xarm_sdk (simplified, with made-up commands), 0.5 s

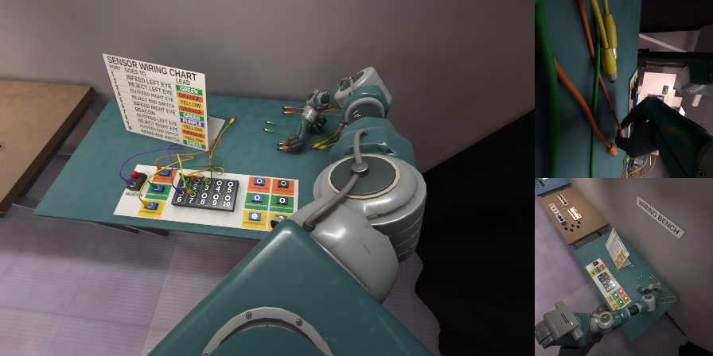R 374 -430 19, 41 66 -62, -82 57 6, 3, tips 14 34 124, 16 58 126, 7 45 63, -10 42 56, -22 41 51. Base. Head -44 64. Camera 98 -50 667, 31 -30 -90, -70 -72 0
arm.set_servo_cartesian([373.5, -430.2, 18.9, 174.1, 51.2, -129.4])
arm.set_gripper_position(26)
arm.move_thumb(13.6, 33.6, 124.3)
arm.move_index(16.3, 57.8, 126.3)
arm.move_middle(6.7, 45.3, 62.9)
arm.move_ring(-9.9, 42.3, 56.2)
arm.move_little(-22.0, 41.3, 51.2)
base.move(0.0, 0.0, 0.0)
head.move(-44.1, 63.9)

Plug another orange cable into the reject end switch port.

arm.set_servo_cartesian([372.9, -429.7, 28.6, 174.1, 51.2, -129.4])
arm.set_gripper_position(0)
arm.move_thumb(15.2, 41.0, 122.5)
arm.move_index(17.3, 48.8, 123.3)
arm.move_middle(6.7, 44.5, 65.8)
arm.move_ring(-9.9, 42.3, 57.2)
arm.move_little(-21.5, 41.3, 52.8)
base.move(0.0, 0.1, 0.0)
head.move(-44.0, 63.8)
